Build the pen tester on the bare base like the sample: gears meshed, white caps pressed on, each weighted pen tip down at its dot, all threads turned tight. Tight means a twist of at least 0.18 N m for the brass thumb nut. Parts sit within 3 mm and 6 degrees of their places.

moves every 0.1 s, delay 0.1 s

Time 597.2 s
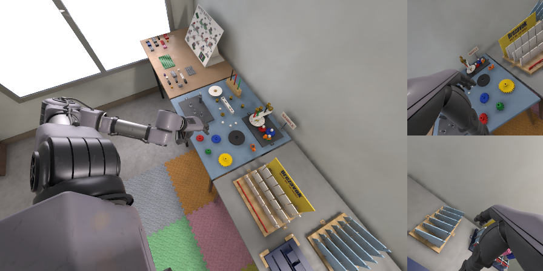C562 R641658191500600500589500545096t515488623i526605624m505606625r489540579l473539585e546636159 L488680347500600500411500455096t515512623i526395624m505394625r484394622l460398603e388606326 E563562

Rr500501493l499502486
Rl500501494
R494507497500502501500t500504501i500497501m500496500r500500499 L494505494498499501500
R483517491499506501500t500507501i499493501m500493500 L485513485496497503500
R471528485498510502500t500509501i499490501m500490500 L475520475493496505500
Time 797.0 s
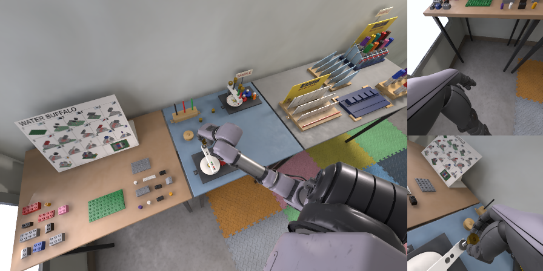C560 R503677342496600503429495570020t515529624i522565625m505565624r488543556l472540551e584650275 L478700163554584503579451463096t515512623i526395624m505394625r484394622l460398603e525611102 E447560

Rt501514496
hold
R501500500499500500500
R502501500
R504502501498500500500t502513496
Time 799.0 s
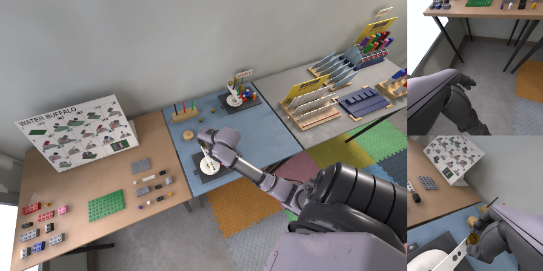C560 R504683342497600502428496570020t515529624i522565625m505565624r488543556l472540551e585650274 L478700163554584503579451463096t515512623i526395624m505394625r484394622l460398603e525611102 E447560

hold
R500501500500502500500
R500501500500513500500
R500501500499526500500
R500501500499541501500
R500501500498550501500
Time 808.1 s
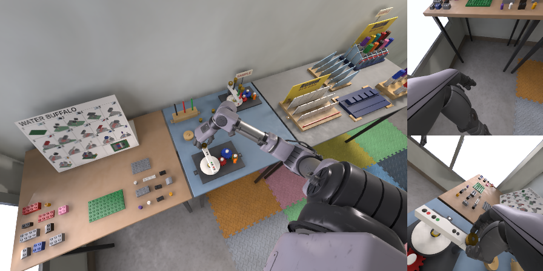C560 R504683343501600500404501470024t515527625i522566626m505565625r489540566l473538559e590637304 L478700163554584503579451463096t515512623i526395624m505394625r484394622l460398603e525611102 E447560

R500501499500551500500t502514496i499493498m500495498r500500497l500500497
R500500499501556501500t502516495i499492497m500494497
R499500499501558501500t502513496r500500497
R499500500501559501500t502514496i499490498m500493498r500500497l500500498
R499499500501558500500t503515496i499490498m500493498l500500498
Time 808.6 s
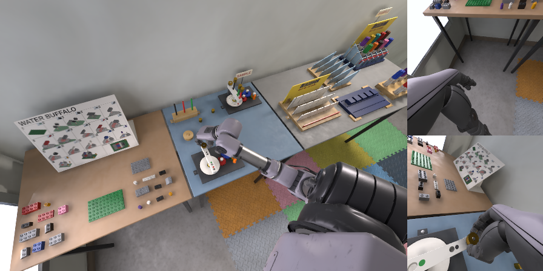C560 R504683343500600500421500562020t514529624i522566625m505563624r489541562l473538556e586648279 L478700163554584503579451463096t515512623i526395624m505394625r484394622l460398603e525611102 E447560

R499499500501557499500t503517495r500500497l500500498
R499500500501558499500t503516496m500494498r500501497l500501498
R499500500501559499500t503513496i499493498m500496498l500501498
R499500500500557499500t502509498i500495499m500497499
R499500500500548499500t500503500i500498500m500499500r500499501l500499500
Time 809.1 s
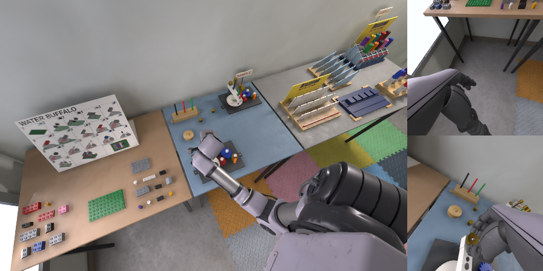C560 R504683342499600500510500599021t515529624i522565625m505563625r488541558l473539553e557654261 L478700163554584503579451463096t515512623i526395624m505394625r484394622l460398603e525611102 E447560

R499499501500535499500t499500500i500501500m500501500l500499501
R500500500500509499500
R500500500500482499500t501500500i500501500m500501500l500500501
R501501500500461499500i500502500m500501500
R501500500500449499500t501499500i500502500m500502500
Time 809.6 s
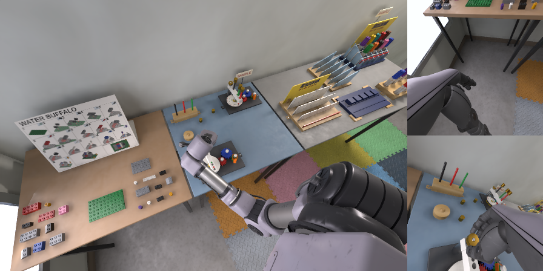C560 R504683342500600500513500599025t514526625i522567626m505565625r489540559l473538554e556654261 L478700163554584503579451463096t515512623i526395624m505394625r484394622l460398603e525611102 E447560

R501500500500442500500t500499499
R500500500500442500500
R500499501500442500500r500500501
R499499500499441500500m500501500r500500503l500500502
R500499500499441500500r500500505l500500504
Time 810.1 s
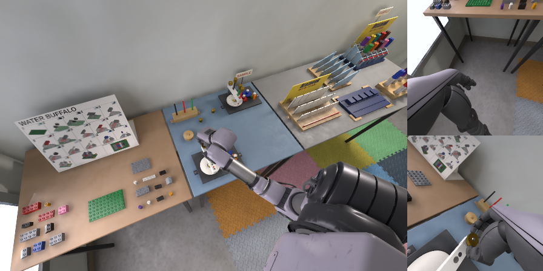C560 R504683343501600501423500564027t514525624i522568626m505567625r489540560l473538555e584650277 L478700163554584503579451463096t515512623i526395624m505394625r484394622l460398603e524611102 E447560

R500500500499440500500t500500501m500501500
R500500500498442501500m500501500r500500503l500500503
R500499500498443501500i500497500m500499500r500500502
R500498501499452501500t501504500i500496500m500496500
R500498500499465501500t501505499i500497500m500498500
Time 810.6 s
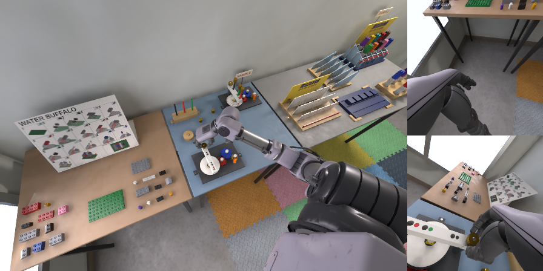C560 R504683343500600501404501472025t515526625i522567626m505566625r489540565l473538559e591637303 L478700163554584503579451463096t515512623i526395624m505394625r484394622l460398603e525611102 E447560

R500500500499491500500t501513497i500494498m500496498r500500498l500500499
R500500500499517500500t501514496i500494498m500496498r500500497l500500497
R500500499500539500500r500500497
R500500499500552500500t502514496i499492498m500494498r500500497l500500498
R499500500500557501500t502516496i499490498m500493498r500500497l500500498
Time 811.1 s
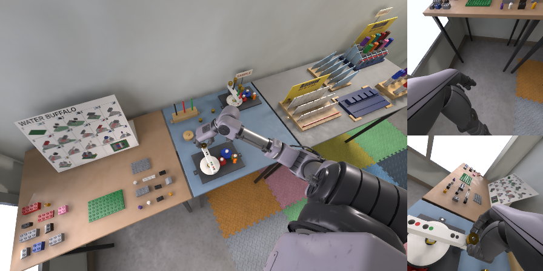C560 R504684342501600500400501505021t514530624i522566625m505565624r489540562l473538556e594639297 L478700163554584503579451463096t515512623i526395624m505394625r484394622l460398603e525611102 E447560

R499500500501557501500i499490497l500500498
R499499500501557500500r500501497l500500498
R499500500501559500500t502514496i499493498m500495498l500501498
R500500501501559499500t502512497i500494499m500496499r500501497l500501498
R500500501501558499500t502511497i500495499m500497499r500501498l500501498
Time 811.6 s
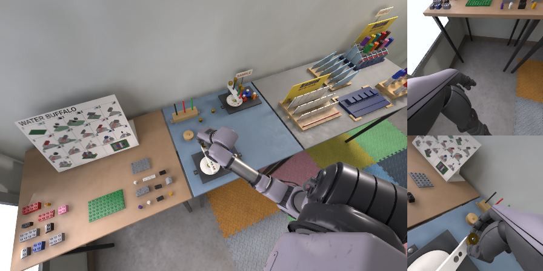C560 R504683342499600500451500587021t514529624i522565625m505564625r488541558l473539553e575653268 L478700163554584503579451463096t515512623i526395624m505394625r484394622l460398603e525611102 E447560

R500500501501559499500t502509498l500501498
R500499501501556499500t501507498i500497499m500498499
R500499501500548499500t500503500i500499500m500499500l500500501
R500500501500534499500t500501500i500501500m500501500r500499501
R500500501500509499500t501500500
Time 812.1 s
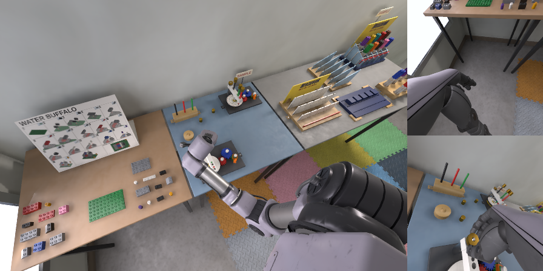C560 R504683343499600500536500593023t513527625i522566626m505564625r488542557l472539552e551654262 L478700163554584503579451463096t515512623i526395624m505394625r484394622l460398603e525611102 E447560

R500500500500482499500i500502500m500502500
R501500500500461499500t501500499
R501500500500448499500t500499499i500503500m500502500
R501500500500442499500i500502500
R500500500500442500500
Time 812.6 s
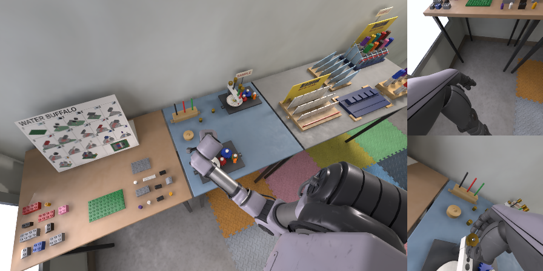C560 R504683343501600500473500596027t514526624i522569626m505567625r488541557l472539553e567654263 L478700163554584503579451463096t515512623i526395624m505394625r484394622l460398603e525611102 E447560

R500500500499442500500
R500499500499440500500r500500503l500499503
R500499500499442501500i500499500r500499506l500499504
R500499500499441501500t501500501m500501501l500499505
R500500500499442500500r500499505
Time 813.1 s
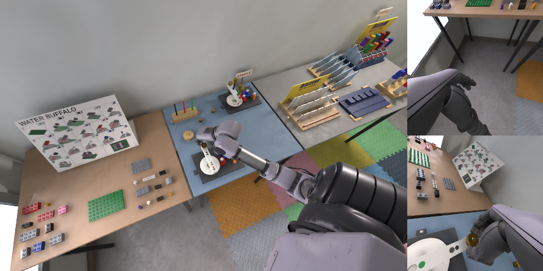C560 R504684342501600501404501528028t514525624i522568626m505567625r489540563l473538557e592643290 L478700163554584503579451463096t515512623i526395624m505394625r484394622l460398603e524611102 E447560

R500499501499443500500i500497499m500499500r500500504l500500503
R499499500499451501500t500504500i500496500m500496500
R500498500499465501500t500505499i500497499m500498499r500500501
R500499499499491500500t501513497i500494499m500495498r500500498l500500498
R500500500499517500500t501518495i499492498m500493497r500500497
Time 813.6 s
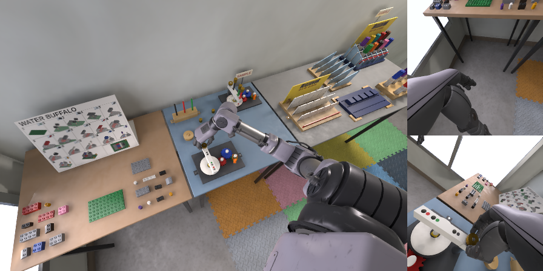C560 R504683343500600501408501461023t515528624i522566625m505565625r489540566l473538559e589637305 L478700163554584503579451463096t515512623i526395624m505394625r484394622l460398603e525611102 E447560

R500501500499539500500t501515496i499493498m500494498r500500497l500500497
R500500500500551501500m500496498r500500497
R499500500501557501500t502512496r500500497l500500498
R499500500501558501500t502513496r500500497l500500498
R499499500501559500500r500500497l500500498
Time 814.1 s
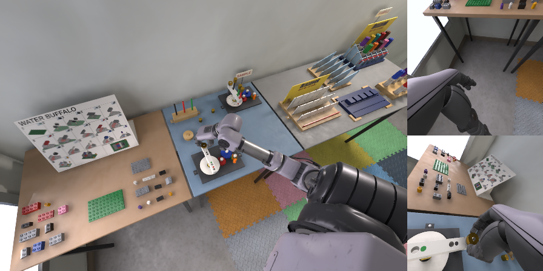C560 R504684342500600500410500544021t515529624i522565625m505564624r489540561l473538555e590645285 L478700163554584503579451463096t515512623i526395624m505394625r484394622l460398603e525611102 E447560

R499499501501558500500t502514496i499493498m500495499r500501497l500501498
R499500501501558500500t502515496i499492498r500501497l500501498
R500499501500559499500l500501498
R500499501500558499500m500495498r500501498l500501498
R500499501500557499500t502511497i500494499m500496499r500501499
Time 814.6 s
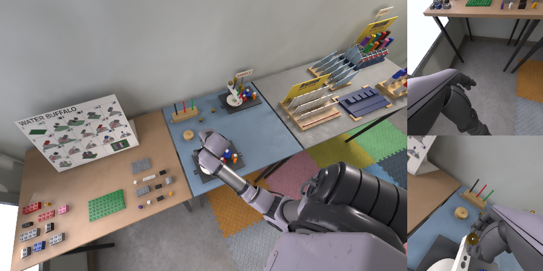C560 R504683342499600499491500600021t515529624i522565625m505564624r488541556l472539552e562654262 L478700163554584503579451463096t515512623i526395624m505394625r484394622l460398603e525611102 E447560

R500499501501548499500t501504499i500498500m500499500r500500501l500500501
R500499501501535498500t500500499i500501500m500501500
R500500501500508499500t500500499
R500500500499482499500t500501500i500501500m500501500
R501501500499460499500t501500500i500502500m500502500
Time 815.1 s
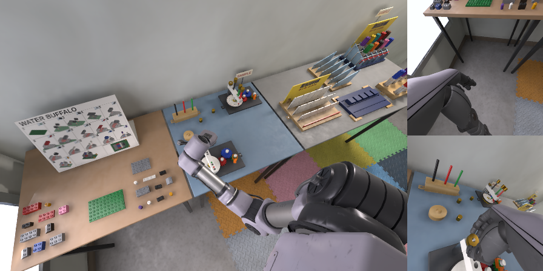C560 R504683343500600500528500596024t515526624i522566625m505565625r488541557l472539553e552654261 L478700163554584503579451463096t515512623i526395624m505394625r484394622l460398603e525611102 E447560

R501500500500448500500i500501500
R501500500500443500500
R500499500500445500500t499500500
R500499500500463501500t499501500
R500499500500485501500
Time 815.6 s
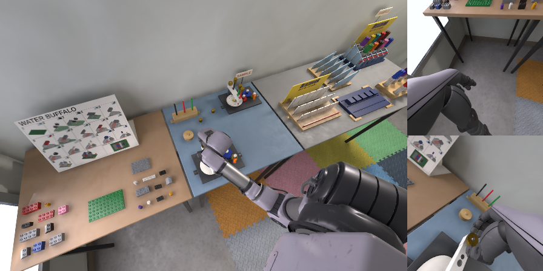C560 R504683343501600501447500585026t514526624i522567625m505567625r488541557l472539553e575653269 L478700164554584503579451463096t515512623i526395624m505394625r484394622l460398603e524611102 E447560

Rt500501500
hold
R500500500500496500500
R500500500500477500500
R500500500499457500500
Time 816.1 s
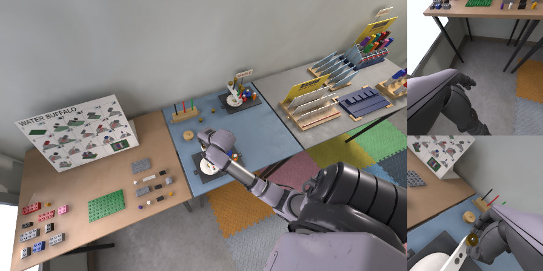C560 R503683342501600501435500576026t514527624i522567625m505567625r488541557l472539553e580651272 L478700163554584503579451463096t515512623i526395624m505394625r484394622l460398603e525611102 E447560

R501500502499445500500
R501499502499441500500
R500499500499441500500
R500499500499444501500r500499509l501498507
R499499500499451501500m500501500
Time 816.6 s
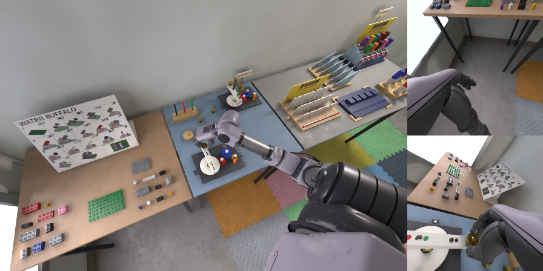C560 R504684342501600501401501487025t515527624i522568625m505567625r489541560l473538555e592638300 L478700163554584503579451463096t515512623i526395624m505394625r484394622l460398603e525611102 E447560

R499499500499465501500t501512497i500494498m500495498r500500505l500499504
R500499499499491501500t503524492i499488496m500489496r500501498l500501498
R500500500499518500500t504532487i499484495m500486494r500500497l500500497
R500500499500539500500t504530488m500489496r500500497
R499500499500552500500t505528489r500500497l500500498
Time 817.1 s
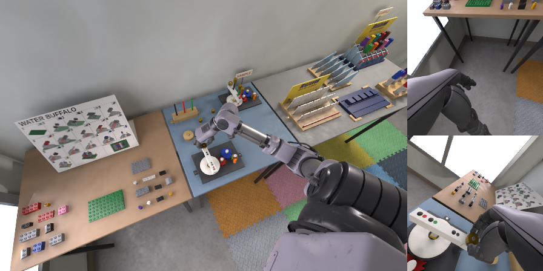C560 R504684343501600500401501485019t514531623i522566625m505563623r489541562l473538556e592638301 L478700163554584503579451463096t515512623i526395624m505394625r484394622l460398603e525611102 E447560

R499500499500557501500t505526491i499485496m500490497l500500498
R499500499501558501500t504523492i499487496m500492497r500500497l500500498
R499500499501559500500t504520493i499489497m500493498l500501498
R499500500501560500500t504517495i499491498m500495499r500501497l500501498
R499500500501559500500t504514496i499493498m500496499l500501498
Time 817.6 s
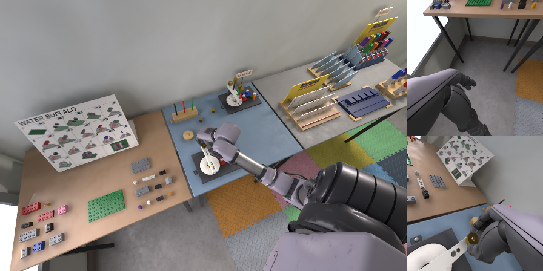C560 R504683343500600499435501576020t514530624i522565625m505563624r488541558l473538553e581651273 L478700163554584503579451463096t515512623i526395624m505394625r484394622l460398603e525611102 E447560

R499500500501558500500t503513496m500497499r500501498l500501498
R499500500501558499500t502511497i500494498m500498499r500501499
R499499500501557499500r500501499l500501499
R499499501501548499500t502513497
R499499501501537499500t503515496i499492498m500496498
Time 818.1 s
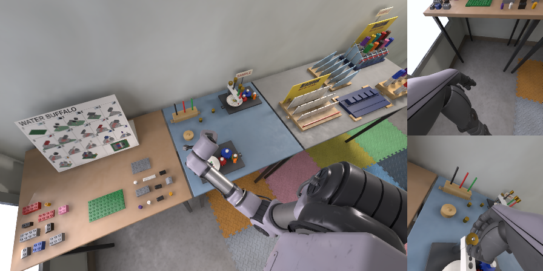C560 R504683342500600500526500597021t514529624i522565625m505564624r488543556l472540551e553654261 L478700163554584503579451463096t515512623i526395624m505394625r484394622l460398603e525611102 E447560

R500499501501522499500t503516495m500495498
Rt504518495i499491498m500494498
R500499501500502500500
hold
Rt504516496m500495499
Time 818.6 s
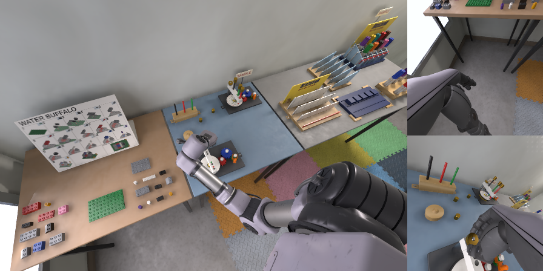C560 R504683342500600500543500590021t514529624i522565625m505564624r488543556l472540551e548653262 L478700163554584503579451463096t515512623i526395624m505394625r484394622l460398603e525611102 E447560

Rt503512497i499494498m500497499
Rt501504499i500498499m500499499
Rt500500499i500501500m500500499
R500500501500492500500t500499500m500501500
R500500501500483500500i500501500m500501500
R500500500500472500500i500501500m500501500
R500500500500466500500t500501500m500501500
R501500500500461500500
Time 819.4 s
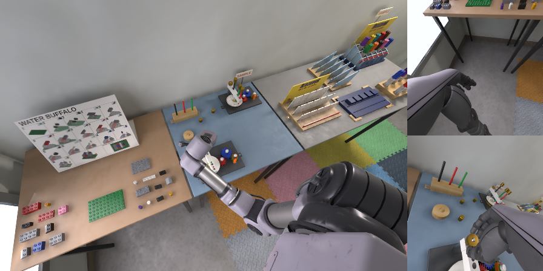C560 R503683342500600500517500599025t514527624i522567625m505565624r488543556l472540551e556654261 L478700163554584503579451463096t515512623i526395624m505394625r484394622l460398603e525611102 E447560

R501500500500462500500t501501500i500499500m500500501r500497510l501498509
R501500500500467500500i500496500m500497501
R500500500500475500500t501501500
R500500500500486501500t501502500i500501500m500501500
R500500499500497501500t501516496i500494498m500495498r500500499l500500499
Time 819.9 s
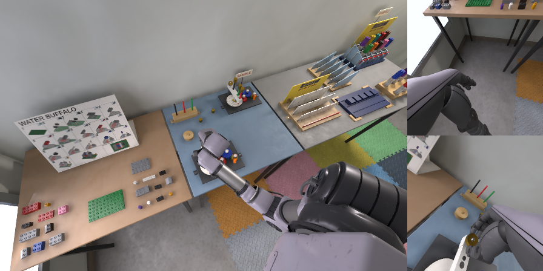C560 R504683343501600501462500593023t515526625i522565625m505563625r489540565l473538560e570654265 L478700163554584503579451463096t515512623i526395624m505394625r484394622l460398603e525611102 E447560

R500500499500511500500t502529490i499488496m500489495r500500497l500500497
R500500500500526500500t503532487i499484495m500486494
R499500501500541500500t503529488m500487494r500500497l500500498
R500500501500549500500t504525491i499486496m500488495r500500497l500500498
R500499501500546500500t504521493i499489497m500490496l500500498
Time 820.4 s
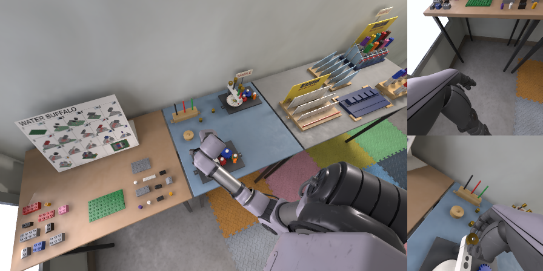C560 R504683342500600500501500600019t513530624i522565625m505563625r489540562l473538557e557654261 L478700163554584503579451463096t515512623i526395624m505394625r484394622l460398603e525611102 E447560

R501499501500537500500t505522493r500500497l500500498
R501499500500521499500l500500498
Rt506521493i499490497m500491496r500501497l500501498
Rt506519494i499491497m500492497l500501498
R500500501t506517495m500493497l500501498
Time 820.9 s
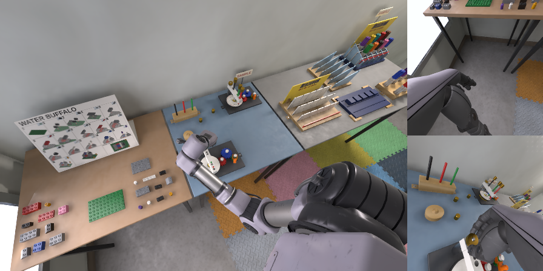C560 R504683342500600500544500590019t512530624i522565625m505563625r488541557l473538553e548653262 L478700163554584503579451463096t515512623i526395624m505394625r484394622l460398603e525611102 E447560

Rt505513497i499493498m500495498r500501499
Rt501505499i500498499m500498499r500500501l500500501
Rt500501500i500501500m500501500
R500499500500492500500t500500499r500499501
R500500500500483500500i500501500m500501500
R500500500500472500500t501500500i500501500m500501500
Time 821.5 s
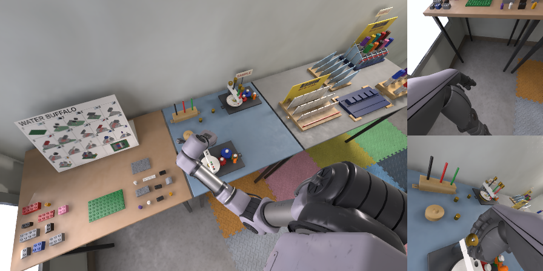C560 R504683342501600500537500593023t512527624i522566625m505565625r488541558l473539553e551654261 L478700163554584503579451463096t515512623i526395624m505394625r484394622l460398603e525611102 E447560

R500500500500466500500t500499500i500503500m500502500
R501500500500462500500t500498500i500502500m500502500
R501500500500461500500t503500500i500499500m500499500r500500508l500499506
R500500500500467501500i500496500m500496500
R500500500500476501500t502500500
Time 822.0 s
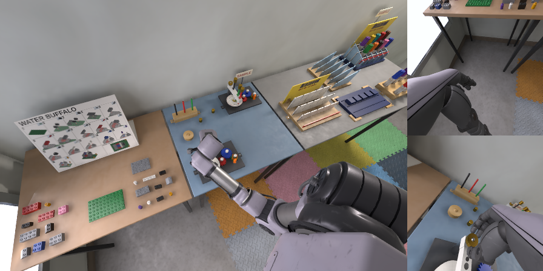C560 R504683343501600500477500597026t514526624i522568625m505566625r489540562l473538557e567654263 L478700163554584503579451463096t515512623i526395624m505394625r484394622l460398603e525611102 E447560

R500500500500486501500i500496500r500500502
R500500500500497500500t501507499m500498499
R500500499500512500500t502522494i499491497m500491496r500500498l500500498
R500500499500526500500t504534487i499484494m500485493r500500497
R499500500500541500500t504533486i499483494m500485493r500500497l500500497
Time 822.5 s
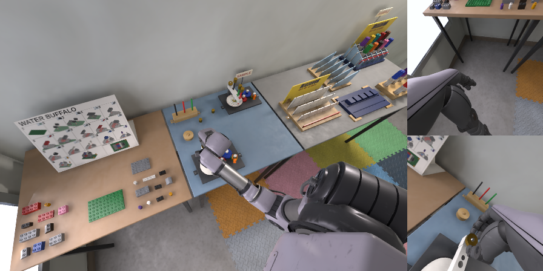C560 R504683342500600501471500596020t514529624i522565625m505562624r489540565l473538558e566654263 L478700163554584503579451463096t515512623i526395624m505394625r484394622l460398603e525611102 E447560

R500500500500550500500t505531487m500484493r500500497
R499499500500546500500t507529489m500486494r500500497l500500498
R499499501500537500500t509525491i499485495m500488495r500500497l500500498
R499499501500522500500t511522493i499488497m500490496r500501497l500500498
Rt512519494i499491497m500492497r500501497l500501498
